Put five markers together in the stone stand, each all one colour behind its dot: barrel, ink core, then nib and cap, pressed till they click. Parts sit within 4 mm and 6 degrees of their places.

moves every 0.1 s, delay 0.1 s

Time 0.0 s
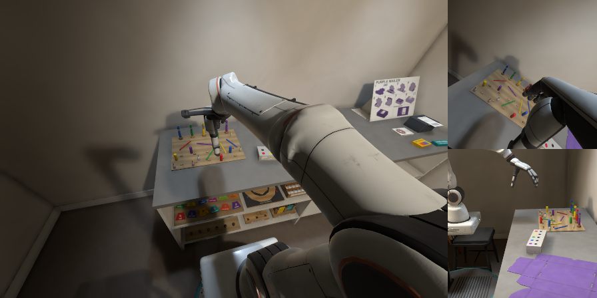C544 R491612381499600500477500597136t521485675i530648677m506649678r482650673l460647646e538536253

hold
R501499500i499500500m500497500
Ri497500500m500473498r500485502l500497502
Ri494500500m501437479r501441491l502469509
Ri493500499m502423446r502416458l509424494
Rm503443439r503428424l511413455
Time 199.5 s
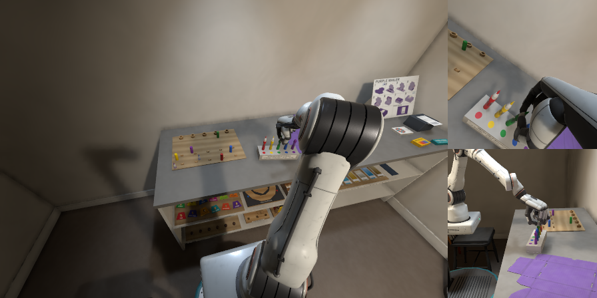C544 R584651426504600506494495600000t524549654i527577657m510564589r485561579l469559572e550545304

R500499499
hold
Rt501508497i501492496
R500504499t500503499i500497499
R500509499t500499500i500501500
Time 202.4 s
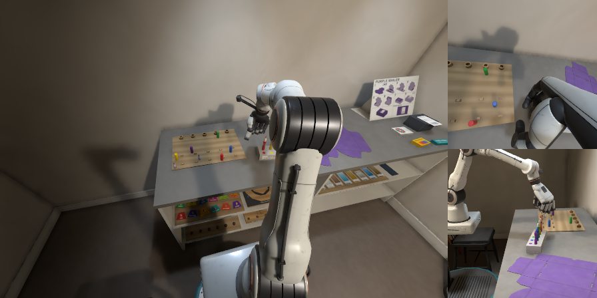C544 R533646422471592473533536587018t524538655i524594656m509562605r486557594l470555584e538546309

R463505496492515496500
R464505496493516495500
R464505497494516494500
R464506496495516493500
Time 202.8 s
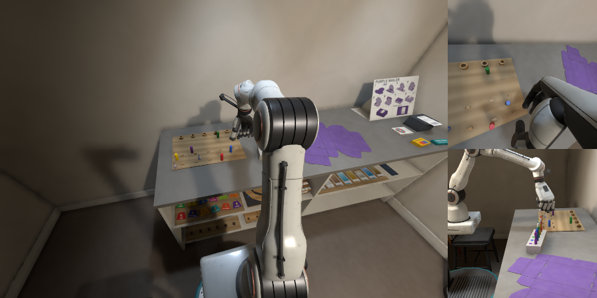C544 R517648420470590469555543572018t524538655i524595656m509562605r486557594l470555584e531548313

R463505495497516492500
R462505495499515491500
R462504495501515490500
R461505494502515490500
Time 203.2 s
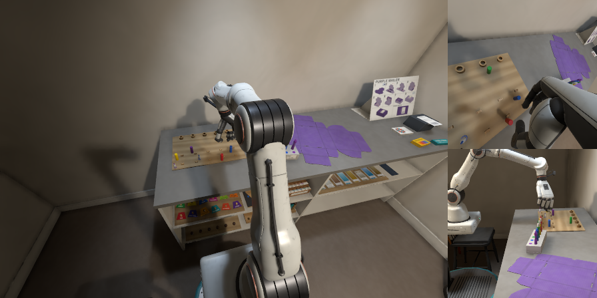C544 R502651419474593473575536555018t524538655i524595656m509562605r486557594l470555584e522551317

R461505494505514490500
R460506494506513490500
R458506493507513490500
R456507493509512490500
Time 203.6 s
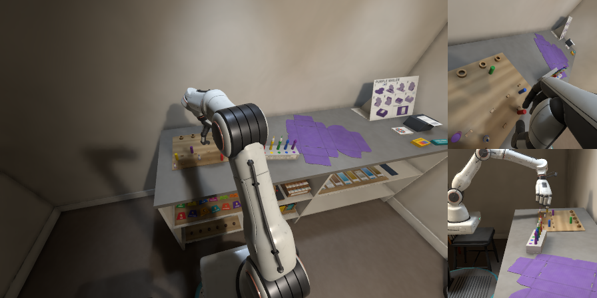C544 R485653417485598485590520539018t524538655i524595656m509562605r486557594l470555584e511555319

R457513493509511490500
R462519494508509491500
R475523496506506494500
R488522497503503497500
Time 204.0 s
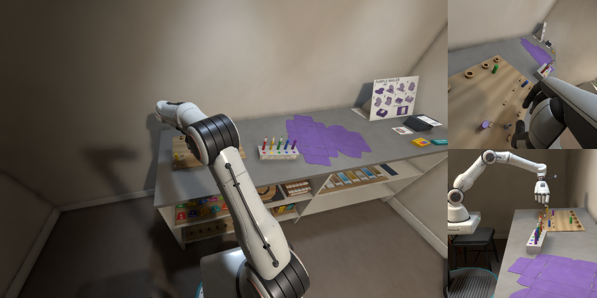C544 R468660416498600500597502525018t524538655i524595656m509562605r486557594l470555584e497563321

R498514499500501499500
R500506500
R501501500500500500500
hold
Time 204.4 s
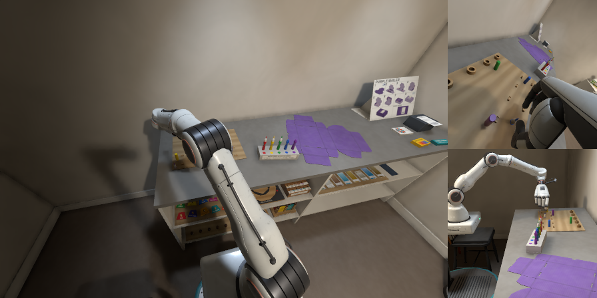C544 R466666415501600501597499523018t524538655i524595656m509562605r486557594l470555584e493568323

hold
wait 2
R502499499
hold
R502498500
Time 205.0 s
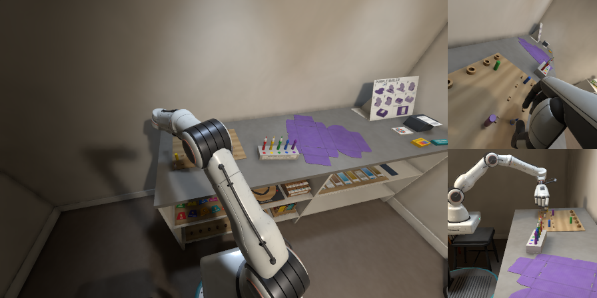C544 R467666415501600501597499523018t524538655i524595656m509562605r486557594l470555584e493568323

hold
R502499499
hold
hold
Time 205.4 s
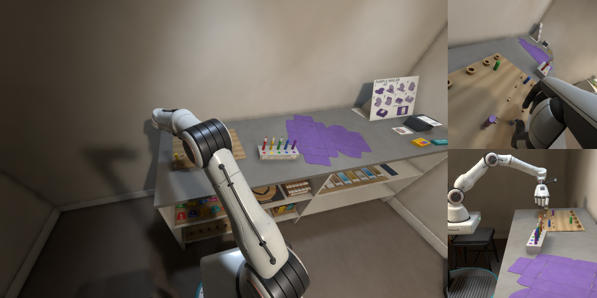C544 R467665415501600501597499523018t524538655i524595656m509562605r486557594l470555584e493568323

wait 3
R501505498500500501500t500505500i500495500
R501512497
R502517497
R501519498i501495500
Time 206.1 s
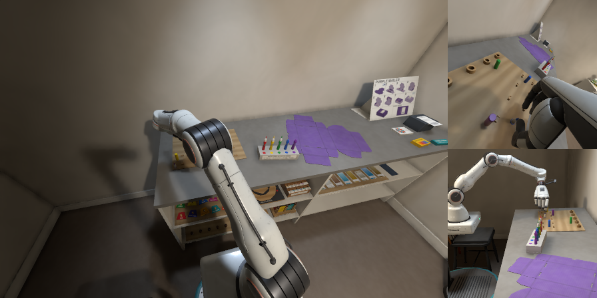C544 R467668415500600501597500523013t524542654i524591657m509562605r486557594l470555584e493568323

R501519499t500501500i500495500
R501518499t500501500i500495500
R502514499t500503500i500495500
R501509499500500501500t500504500i501495500
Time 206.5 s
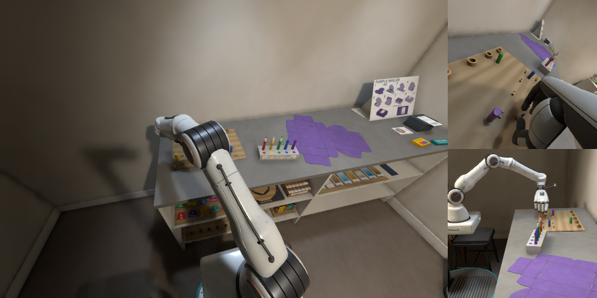C544 R467677415500600501597500523009t524544655i525587657m509562605r486557594l470555584e492571325

R501504499t500504500i501494500
Rt500504500i501494500
Rt500504500i500494500
Rt500499500i500499499
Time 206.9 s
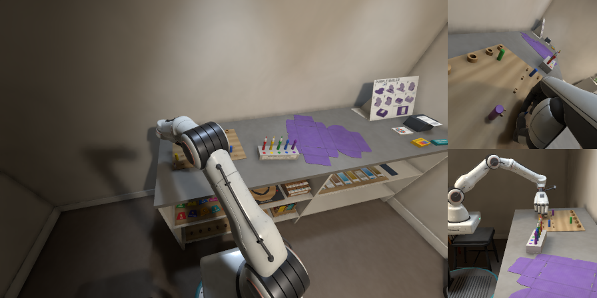C544 R467680414499600501597500523002t524548655i526581657m509562605r486557594l470555584e492572326

Rt500501499i500498498m500500499r500500499
Rt501503498i501496497m500500496r500500496l500501497
Rt501506497i501495497m500499495l501500496
R501493500m500500495r500500496l501501496
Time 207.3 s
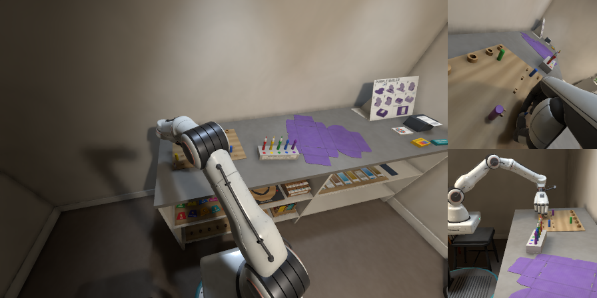C544 R467679415499600501597500523001t524548654i526579656m509562604r486557593l470555583e492572325

R501485500t501506498i501494498m500500495r500500496l501501496
R501477499m500500496r500500496
R501473499m500500496r500501496l500501497
R501472499m500500496r500501496l500501497
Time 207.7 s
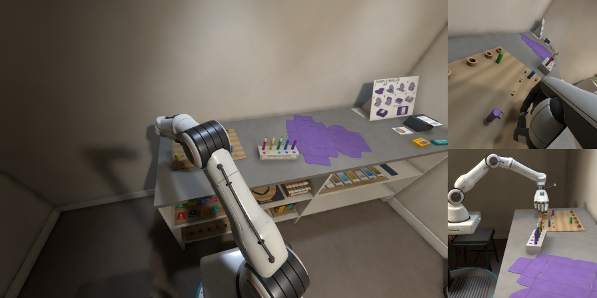C544 R467674415499600501597500523000t524549654i526578657m509562597r486557587l470557578e493570324

R501475499
R501485500m500500496r500501496l500501497
R501495500
Rm500501497r500501497l500501498
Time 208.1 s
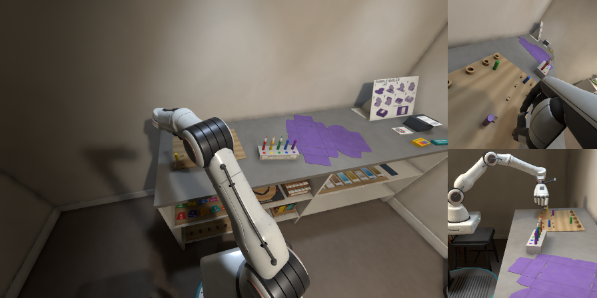C544 R467664415499600501597501523000t524549654i526578657m509562593r486558583l470558575e494566322

hold
R503498499m500502498r499502498l500501499
R512496501498499501500
R523493503496499503500
R537489504493497506500
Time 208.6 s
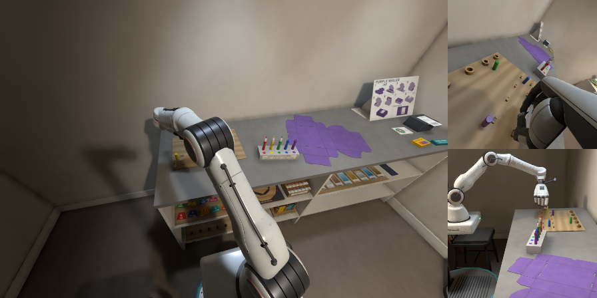C544 R469664415499600500597501524001t524549654i526578657m509564589r486560580l469559572e495566322

R547486505490495508500
R551485506489492510500
R550486507490490511500
R549486506492489512500
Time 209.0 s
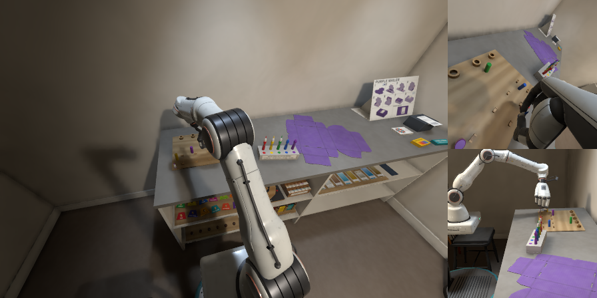C544 R486659416488598486594515530001t524549654i526578657m509564589r486560580l469560572e507559322

R547487505494488512500
R544488504496487511500
R544488505498486511500
R542488504500486511500
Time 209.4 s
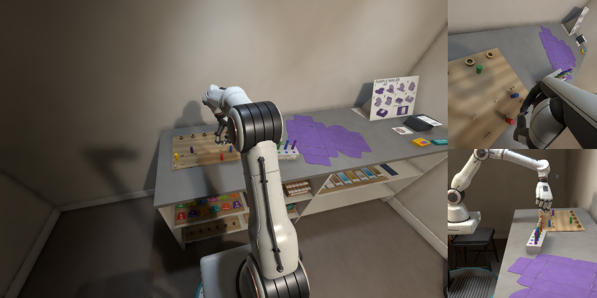C544 R505654418475593472583535544001t524549654i526578657m509564589r486560580l469560572e521554320

R542488504501485510500
R539488503503485509500
R540488503505485509500
R539488502506485507500
